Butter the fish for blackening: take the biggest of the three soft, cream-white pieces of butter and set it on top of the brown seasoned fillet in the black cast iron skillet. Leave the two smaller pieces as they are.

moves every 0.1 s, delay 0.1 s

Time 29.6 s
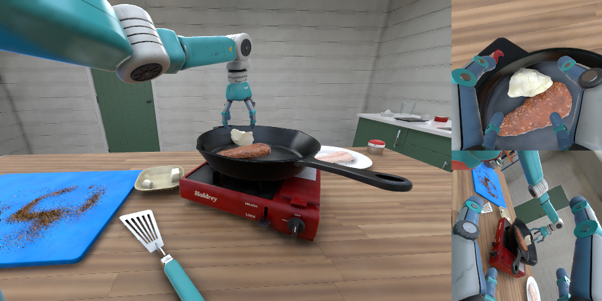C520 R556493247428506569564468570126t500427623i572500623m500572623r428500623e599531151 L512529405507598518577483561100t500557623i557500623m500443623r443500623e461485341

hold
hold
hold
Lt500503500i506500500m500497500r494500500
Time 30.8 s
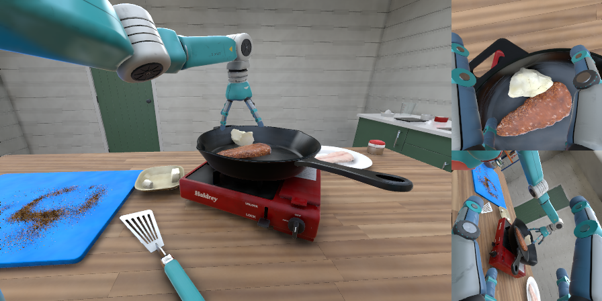C520 R556493247428506569564468570126t500427623i572500623m500572623r428500623e599531151 L513529405507598518578483561126t500573623i594500611m500428623r405500609e462484341

Lt500488500i503500497m500512500r499500499
L499499499t500488500m500512500
L499500499t500490500m500511500
L499502499501499501500t500493500m500511500
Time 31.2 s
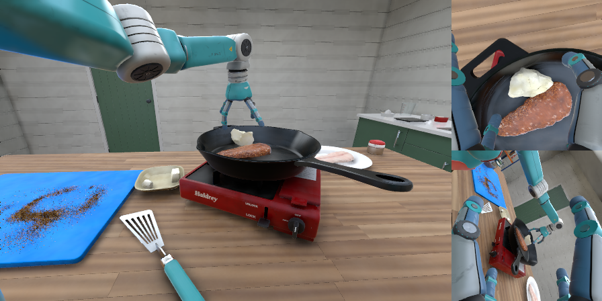C520 R556493247428506569564468570126t500427623i572500623m500572623r428500623e599531151 L513529405507598518578483561104t500559624i596500609m500442623r404500608e462485341

L500502499501499502500t500495500m500511500
L500503499501499502500t500495500m500511500
L500503499501499502500t500494500m500509500
L499504498501499502500t500493500m500504500
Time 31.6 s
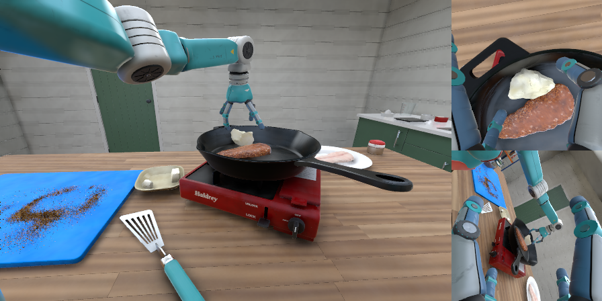C520 R556493247428506569564468570126t500427623i572500623m500572623r428500623e599531151 L513531405504598519577485562087t500553624i596500609m500453623r404500608e462485340

L499503499501499502500t500492500m500503500
L499504499501499502500t500501500m500505500
L500504498501499502500t500490499i497500503m500522496r503500503
L499504498501498502500t500499500i501500500m500501500r500500501
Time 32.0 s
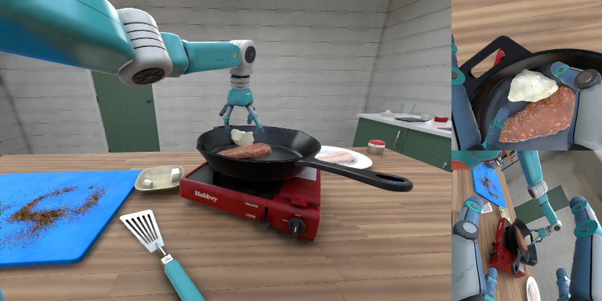C520 R556493247428506569564468570126t500427623i572500623m500572623r428500623e599531151 L513533404501598521577486563073t500547624i596500609m500461623r404500609e463486340

L499504499501498502500t500497499m500495500
L499504499501499502500t500499500m500491501r499500499
L499503499t500499500m500495500
L499503499t500499500m500499500
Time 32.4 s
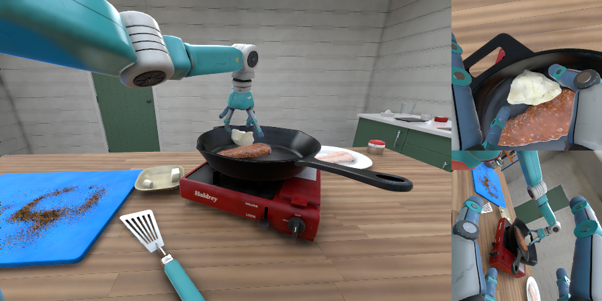C520 R556493247428506569564468570126t500427623i572500623m500572623r428500623e599531151 L512536404498598522576487564072t500543623i595500610m500458623r405500610e464487340

L499503499
L499502499
L500501499
hold
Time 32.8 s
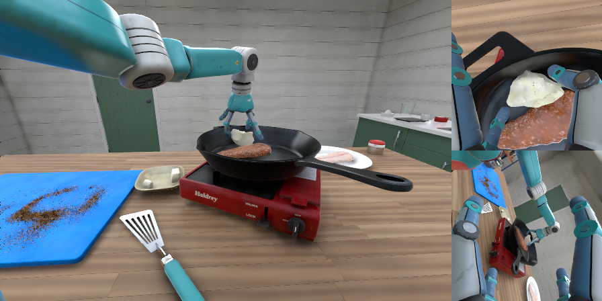C520 R556493247428506569564468570126t500427623i572500623m500572623r428500623e599531151 L512537404498598522576487564072t500543623i595500610m500457623r405500610e464488340

hold
hold
L500503499499500501500t500497500i501500499m500504500r499500499
L500507499498500501500t500493499i499500501m500510499r501500500
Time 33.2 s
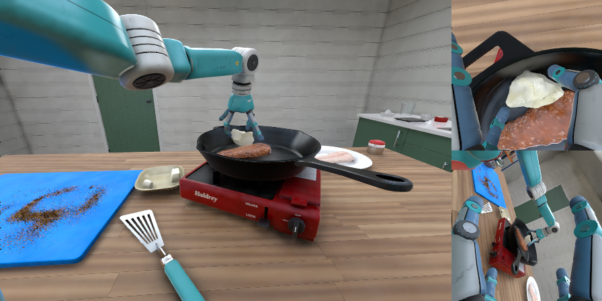C520 R556493247428506569564468570126t500427623i572500623m500572623r428500623e599531151 L513539404497598521576489564069t500541623i595500610m500459623r405500610e465488339

L500508499498500501500t500498500i501500499m500502500r499500499
L499506499i502500498r497500497
Lt500501500r497500497
Lr497500497
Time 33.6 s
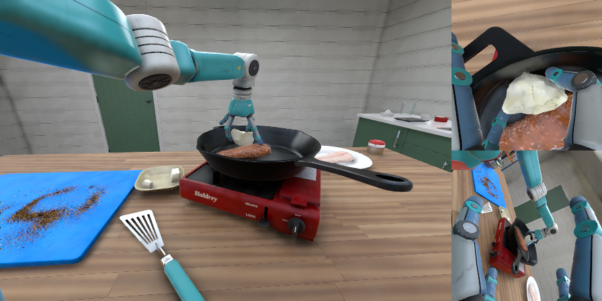C520 R556493247428506569564468570126t500427623i572500623m500572623r428500623e599531151 L512541404496598520576490564066t500540623i594500610m500461623r407500611e467489339

Lr497500497
Lt500495500m500505500
hold
Lt500495500m500505500
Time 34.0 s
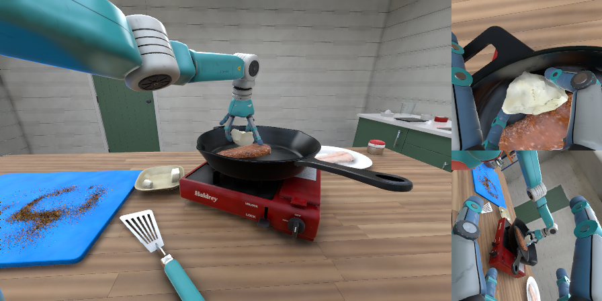C520 R556493247428506569564468570126t500427623i572500623m500572623r428500623e599531151 L513541404496598520576490564059t500536623i594500610m500463623r407500612e467489339

Lt500496500m500505500
Lt500496500m500505500
L500499500t500496500m500505500
Lt500495500m500505500
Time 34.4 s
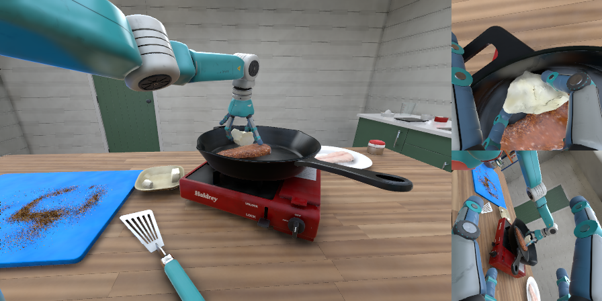C520 R556493247428506569564468570126t500427623i572500623m500572623r428500623e599531151 L512541404496598520576490564053t500533623i594500610m500466623r407500612e467488339

Lt500495500m500506500
Lt500495500
Lt500497499m500506498
Lt500492498i500500499m500512497r498500498
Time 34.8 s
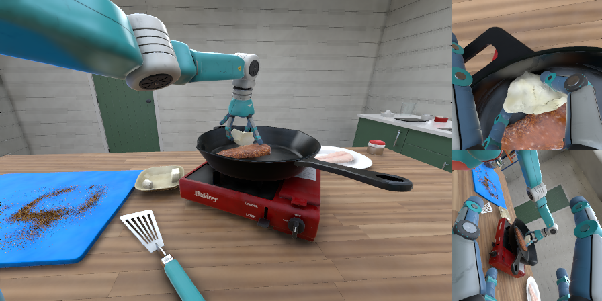C520 R556493247428506569564468570126t500427623i572500623m500572623r428500623e599531151 L513541404496598520576490564052t500532624i594500610m500467624r407500612e467488339

Lt500488496i497500502m500517495r501500501
Li495500504m500517495r504500503
Li495500504r505500504
Li496500503r505500503
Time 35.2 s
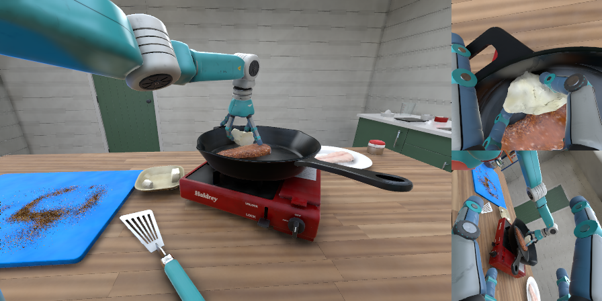C520 R556493247428506569564468570126t500427623i572500623m500572623r428500623e599531151 L512541404496598520576490564047t500530623i589500614m500469623r411500615e467488339

L500499499499500500500i496500503r505500503
hold
Li496500503r506500503
Lr506500503
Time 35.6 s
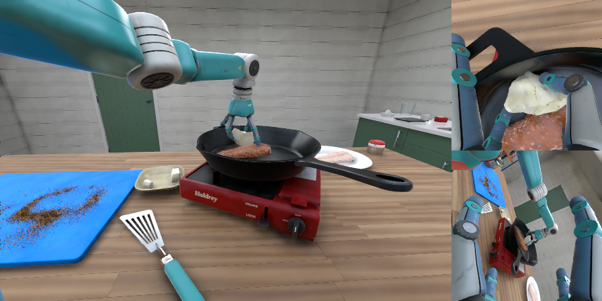C520 R556493247428506569564468570126t500427623i572500623m500572623r428500623e599531151 L512541404496598519576490564046t500530623i589500615m500470623r418500618e468488338

L500498499r506500503
L500494499r506500503
L500491498
L500488498t500490497
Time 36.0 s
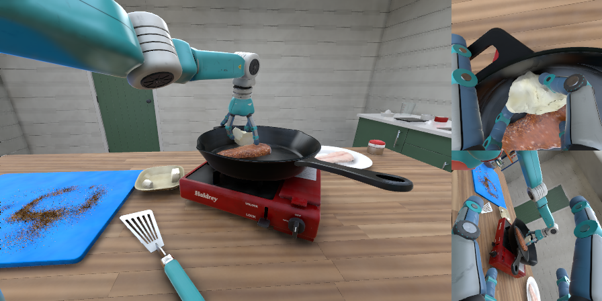C520 R556493247428506569564468570126t500427623i572500623m500572623r428500623e599531151 L513539404496598519576491564045t500529623i587500616m500471623r424500621e467487338

L500486497m500514496
L501484496t500490497
L502485493501501499500
L504486490502502498500
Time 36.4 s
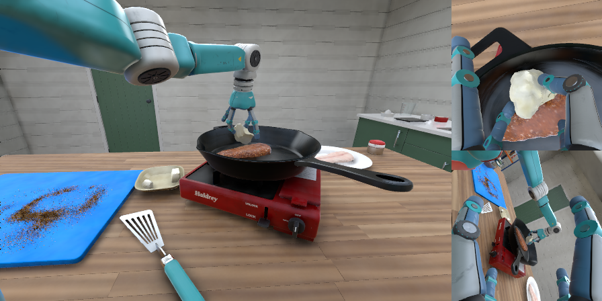C520 R556493247428506569564468570126t500427623i572500623m500572623r428500623e599531151 L514534402497598520576490564042t500527623i585500617m500472623r425500622e465486340

L504489487502504498500t500490497m500514495e485508503
L505492485502506497500e484511502
L505496485502506497500
L504498487502505498500
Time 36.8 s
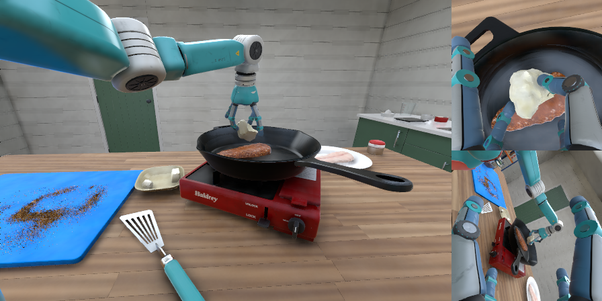C520 R556493247428506569564468570126t500427623i572500623m500572623r428500623e599531151 L516531396503597523581484557041t500526623i585500617m500472623r425500622e458490341

L504499488502503498500
L504499489
L502499492500501499500
hold
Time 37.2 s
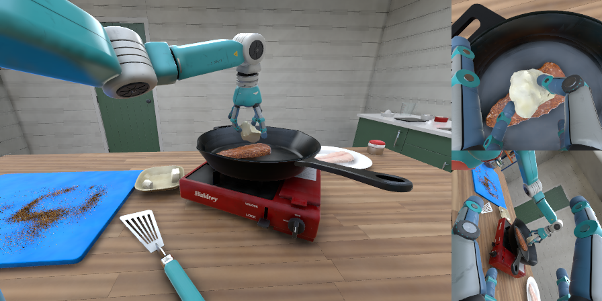C520 R556493247428506569564468570126t500427623i572500623m500572623r428500623e599531151 L518531392505597524582482555040t500526623i585500617m500473623r425500622e455492341

hold
hold
Lt500491497
L499498500500503500500
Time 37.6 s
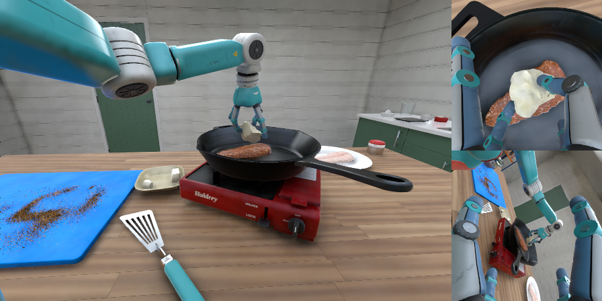C520 R556493247428506569564468570126t500427623i572500623m500572623r428500623e599531151 L518531392505597524582482555039t500526623i585500617m500473622r425500622e455492341

L498498503500508500500m500512496
L497497506500512500500
L498497507501516500500
L498498507501517500500
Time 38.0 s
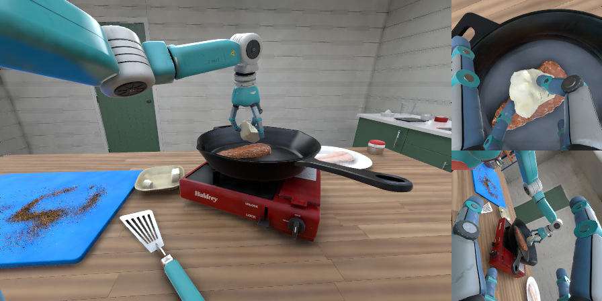C520 R556493247428506569564468570126t500427623i572500623m500572623r428500623e599531151 L517531395510597523591482537038t500525623i585500617m500474622r425500622e454491341

L497499507500516500500
L497499506500512500500
L498499504500509500500
L498501502500505500500
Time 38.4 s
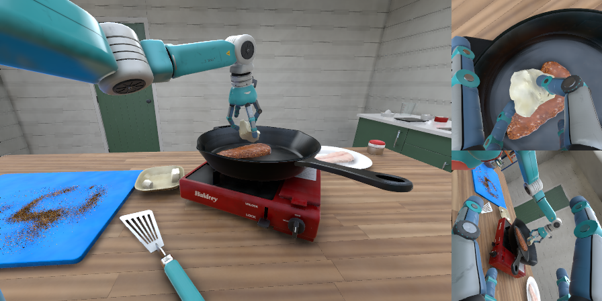C520 R556493247428506569564468570126t500427623i572500623m500572623r428500623e599531151 L517531397513597521596482522038t500525623i585500617m500474622r425500622e453490341

L499502499
L499502497
L500500494501500499500
L500499491502500498500
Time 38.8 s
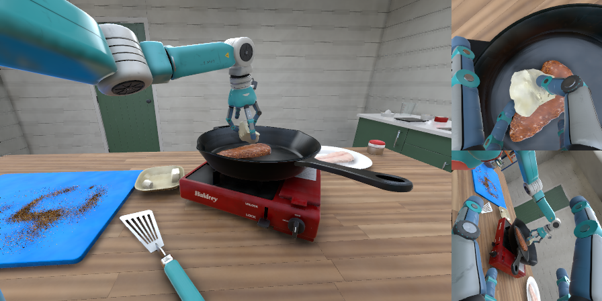C520 R556493247428506569564468570126t500427623i572500623m500572623r428500623e599531151 L517533396514597522596481520038t500525623i585500617m500474622r425500622e452491341

L500498490
L500499490501500499500
L501499490501500499500
L501500490501500498500
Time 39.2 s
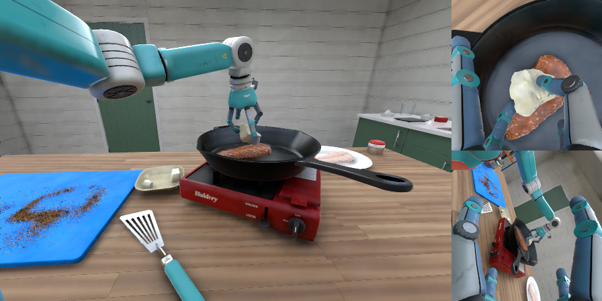C520 R556493247428506569564468570126t500427623i572500623m500572623r428500623e599531151 L517533393516596523596479520037t500525623i585500617m500474622r425500622e448493341

L501500491501500498500
L500500493501500499500
hold
hold
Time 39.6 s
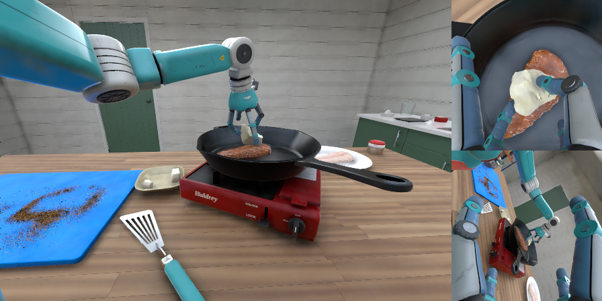C520 R556493247428506569564468570126t500427623i572500623m500572623r428500623e599531151 L517533390517595525595477520037t500525623i585500617m500475622r425500622e446494341

L500498499
hold
L499496501
L498493505
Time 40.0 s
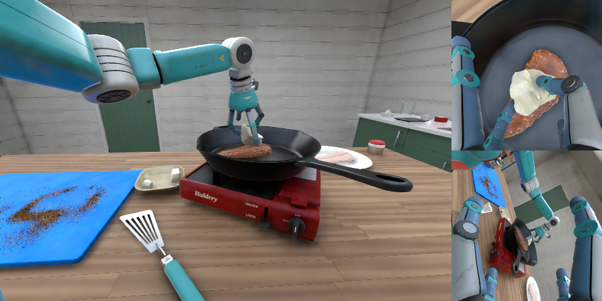C520 R556493247428506569564468570126t500427623i572500623m500572623r428500623e599531151 L517533390517595524595478520037t500525623i585500617m500475622r425500622e446494341

L497492511501500499500
L497494515
L496496517
L497499517
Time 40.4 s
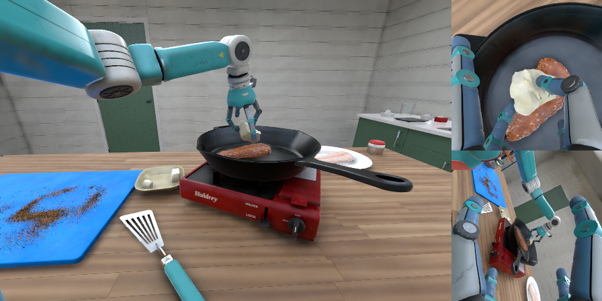C520 R556493247428506569564468570126t500427623i572500623m500572623r428500623e599531151 L516531396518595525595477520037t500525623i585500617m500475622r425500622e448492342

L497502516
L497503512501500499500
L497504508
L498505502
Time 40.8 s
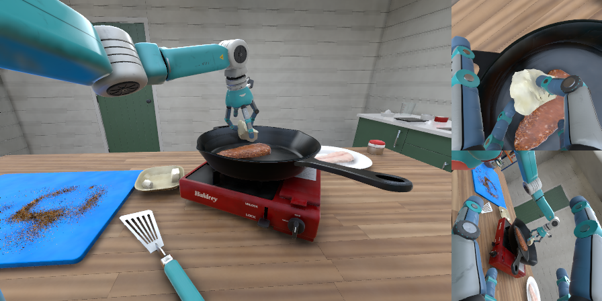C520 R556493247428506569564468570126t500427623i572500623m500572623r428500623e599531151 L515533402519595526595476519036t500525623i585500617m500475622r425500622e450491342

L501504496
L502502490501500499500
L502501487
L502500486
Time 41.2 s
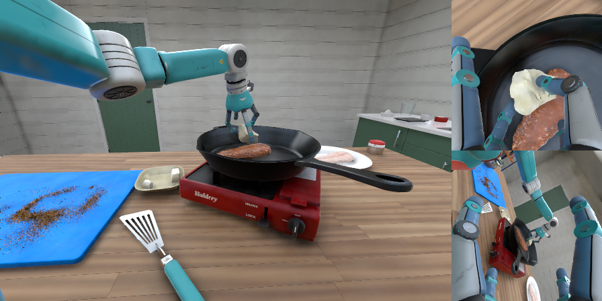C520 R556493247428506569564468570126t500427623i572500623m500572623r428500623e599531151 L516535399520594526595475519036t500525623i585500617m500475622r425500622e448493341

L503499486
L503499486501499499500
L502499485
L502499485e495508498
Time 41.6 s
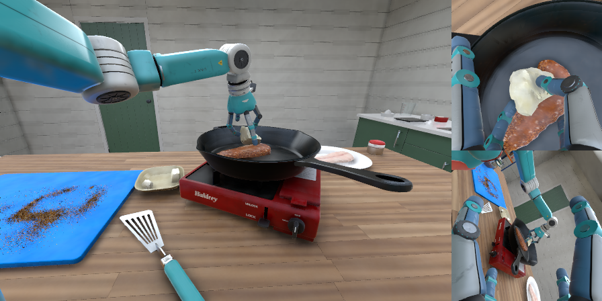C520 R556493247428506569564468570126t500427623i572500623m500572623r428500623e599531151 L518535392520594528594474520036t500525623i585500617m500475622r425500622e445495341

L502499486
L502499486
L501498490
L500499495m500510497
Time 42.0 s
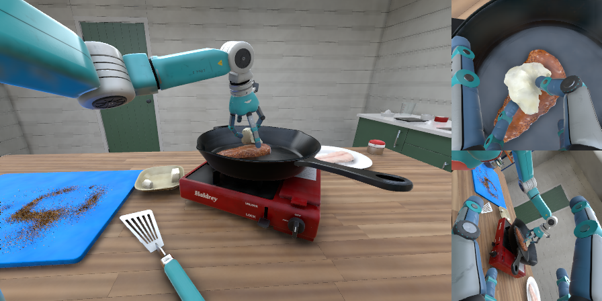C520 R556492247428506569564468570126t500427623i572500623m500572623r428500623e599531151 L518535388520594528594474520034t500523622i585500617m500476622r425500622e444497341

hold
Lt500493498
hold
L500499497501500499500
